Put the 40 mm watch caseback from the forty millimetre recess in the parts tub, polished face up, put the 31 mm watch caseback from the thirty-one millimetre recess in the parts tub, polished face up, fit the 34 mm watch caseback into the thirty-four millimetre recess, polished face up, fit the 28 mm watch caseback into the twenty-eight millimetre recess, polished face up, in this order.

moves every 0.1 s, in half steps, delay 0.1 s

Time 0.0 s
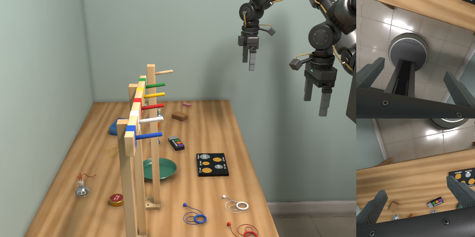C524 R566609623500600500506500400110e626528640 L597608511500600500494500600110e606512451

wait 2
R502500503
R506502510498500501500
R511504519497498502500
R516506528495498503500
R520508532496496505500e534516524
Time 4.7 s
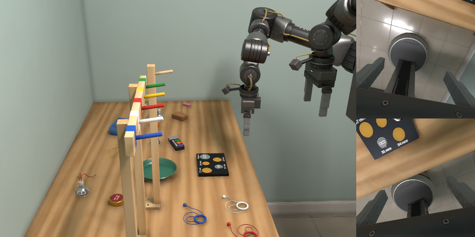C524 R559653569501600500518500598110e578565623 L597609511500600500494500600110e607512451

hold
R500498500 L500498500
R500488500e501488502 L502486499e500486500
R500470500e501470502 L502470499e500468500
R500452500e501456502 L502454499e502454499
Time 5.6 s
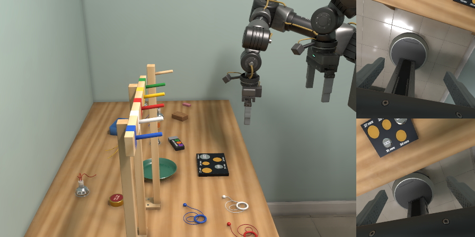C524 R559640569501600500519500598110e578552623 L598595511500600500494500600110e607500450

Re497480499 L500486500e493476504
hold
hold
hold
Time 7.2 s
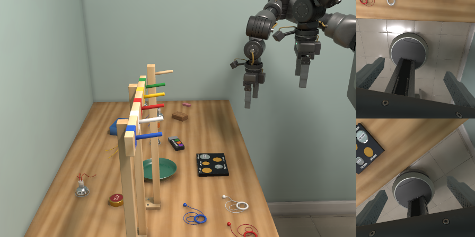C524 R570638602501600500546500589110e604550648 L590593535500600500523500597110e581497475

B522498418
B522498420
B522498423
B521498425
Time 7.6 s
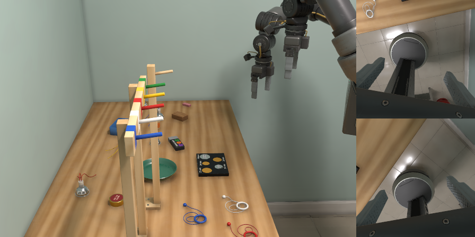C524 R585638625500600499566500575110e630550662 L589593556500600500546500589110e566497499

B519499431
B517499438
B515499445
B512499455
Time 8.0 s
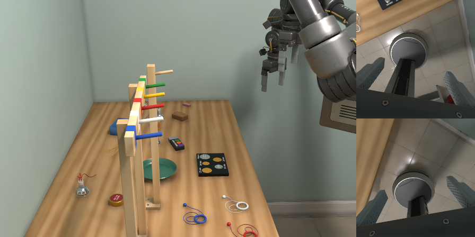C524 R601638641500600499579500562110e651550668 L592594571500600500562500579110e559497520

R499498497 B509499466
L499498496 B506499477
R497498497 B503500490
R497498497 L497500495 B505500501
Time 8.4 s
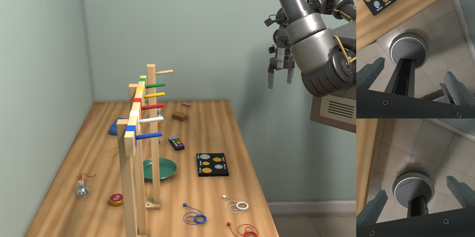C524 R608638646500600499583500556110e660550670 L593593577500600500567500574110e557497529

B513500511
B525500521
B536501532
R490506505 B546501541
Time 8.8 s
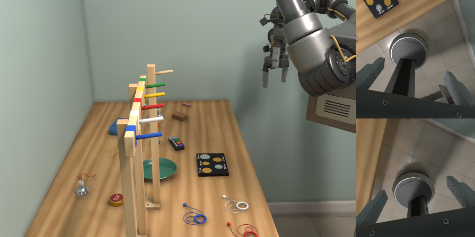C524 R595637649500600499580501560110e645550676 L585593580499600500563500577110e550497530

B554502547
L494500498 B561503552
B566503557
B569504558
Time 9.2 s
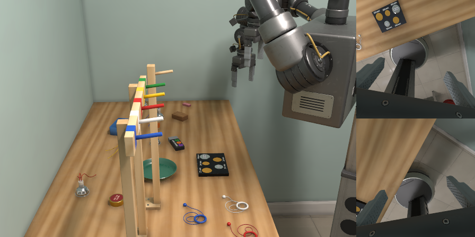C524 R557638655500600499571500571110e603550689 L556593585500600500551500586110e530497531

R496500500 B569504558
B569504557
B566503553
B560503550
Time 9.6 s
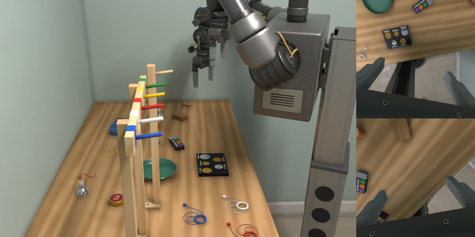C524 R512638656501600499558500581110e553550697 L523594587500600500537500593110e507497529

B552503544
B544502536
B533501525
R507498501 B522501516
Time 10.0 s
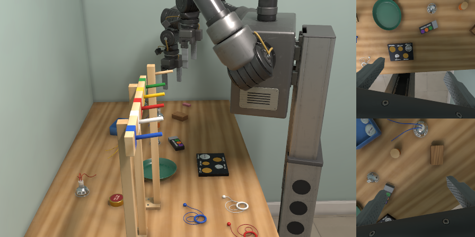C524 R483638652501600499549500587110e519550697 L502594584500600500526500597110e492497525

R510498504 L509498502 B510501509
B500501507
B493501515
B487500529
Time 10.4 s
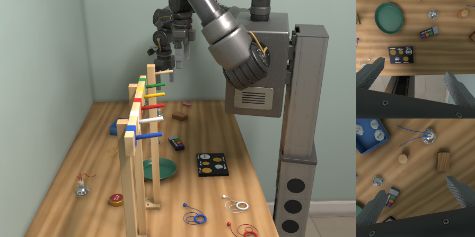C524 R480638650501600499546500589110e514550696 L500594583500600500523500597110e492497523

R498498493 L500498494 B482500543
B477500554
B473499565
B469499574
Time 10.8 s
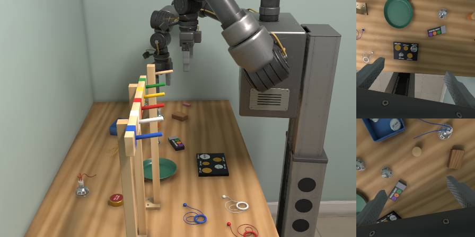C524 R476638633501600499533500594110e504550684 L506594570500600500509500600110e507497510

L506498498 B467498579
R502498499 B466498582
R499498498500498500500 B466498583
R499500498 B467498580
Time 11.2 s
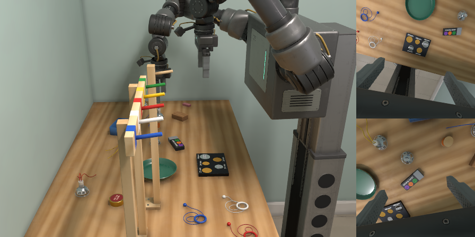C524 R476638607501600500511500599110e491550663 L520593552500600500487500599110e533497494

B469498577
B471498571
L501500502 B475498560
R501500502 B480499549
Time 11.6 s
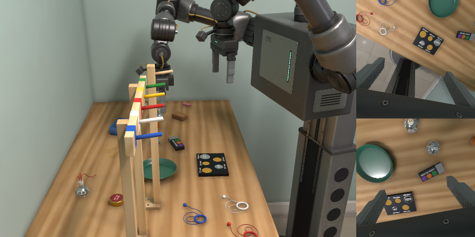C524 R481638584501600500490500600110e484550642 L534593539500600500467500594110e559497484

B485499535
R495502505 L495502503 B490499523
hold
R499500504500502500500
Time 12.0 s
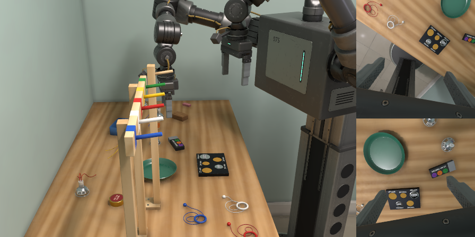C524 R483638577501600500483500598110e483550634 L540593536500600500460500592110e569497483

hold
hold
hold
hold
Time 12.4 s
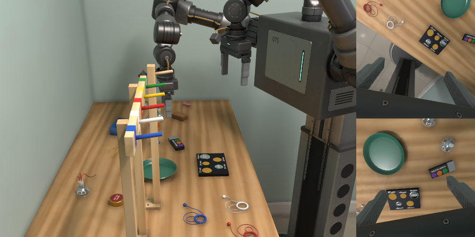C524 R483638577501600500484500599110e483550635 L539593536500600500460500592110e568497483

hold
hold
R502502500500498500460
R512508500499488504460e502492500
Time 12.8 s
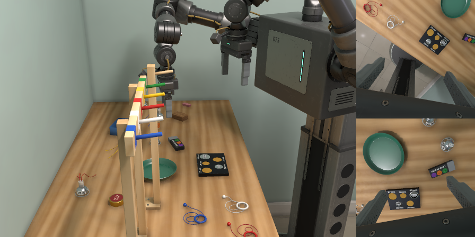C524 R483638577501600500484500599110e483550635 L539593536500600500461500592110e568497483

R527518502496474511460e504488499
R545532505493456519460e500500502
R560544504490442524460e493524507
R567550503484434525472e492542513
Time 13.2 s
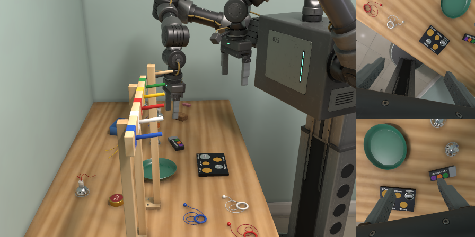C524 R491644578490599495458501591068e483550635 L540593536500600500461500592110e568497483

R567550501481434521500e494546513
R558538494484448515500e499488484
R534522498491470508500e509422456
R512508500495486505500e515402447
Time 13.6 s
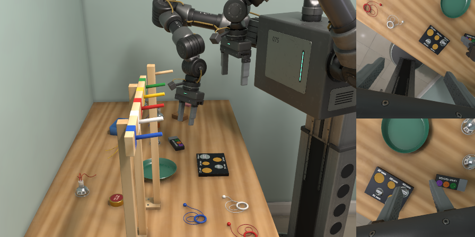C524 R502652578484597480428503570049e482549631 L539593536500600500461500592110e568497483

R502502502496492503500e517428457
hold
hold
hold
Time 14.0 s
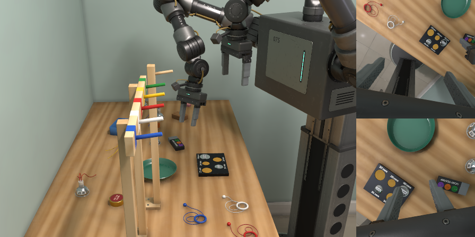C524 R502652578483596478426502567049e484540626 L540593536500600500461500592110e568497483

hold
hold
hold
hold
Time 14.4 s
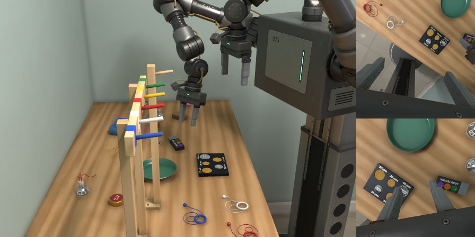C524 R502652578483596478426503567049e484540626 L540593536500600500461500592110e568497483

R500514502507500495500e494510491
R503528506514500489500e488524480
R505544505523500482500e483544468
R505552505529502479500e480556465
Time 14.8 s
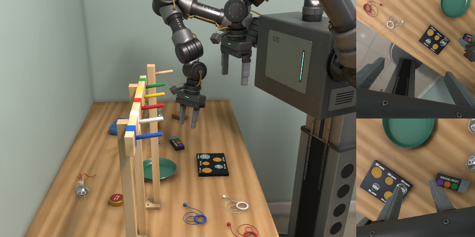C524 R503657579490598486426502567049e483544623 L539593536500600500461500592110e568497483

R505546505525502482500e484552466
R505532505518500487500e490536475
R503514504509500492500e496518487
R502506502504500497500e497508496
